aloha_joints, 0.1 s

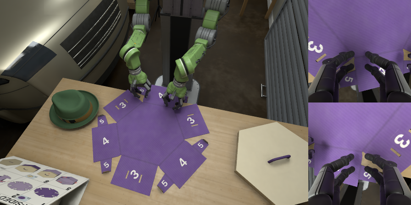R joints -9 -21 60 66 151 115 -127, 493 -94 47, 16 18 -97, 17 -97 -16, 24, tips 19 -20 147, 18 20 147, -18 20 147, -18 -20 147. L joints -11 -7 40 76 147 120 -127, 519 76 45, 17 -17 -97, -17 -98 14, 24, tips 18 20 147, 18 -20 147, -18 -22 147, -18 21 147. Torso joints 747. Base. Camera 1042 181 868, -52 -20 -83, -27 96 -6
[-0.198, -0.119, 0.692, 1.328, 2.561, 2.093, -2.211, 0.19, 0.018, 0.020, 0.147, 0.018, -0.020, 0.147, -0.018, -0.022, 0.147, -0.018, 0.021, 0.147, -0.153, -0.374, 1.054, 1.150, 2.631, 2.013, -2.216, 0.19, 0.019, -0.020, 0.147, 0.018, 0.020, 0.147, -0.018, 0.020, 0.147, -0.018, -0.020, 0.147, 0.747, 0.000, 0.000, 0.000]

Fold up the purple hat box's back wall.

[-0.153, -0.177, 0.698, 1.379, 2.623, 2.080, -2.276, 0.19, 0.018, 0.020, 0.147, 0.018, -0.020, 0.147, -0.018, -0.021, 0.146, -0.018, 0.021, 0.147, -0.148, -0.346, 1.018, 1.146, 2.683, 1.949, -2.214, 0.19, 0.019, -0.020, 0.147, 0.018, 0.021, 0.147, -0.018, 0.020, 0.147, -0.018, -0.021, 0.147, 0.747, 0.000, 0.000, 0.000]
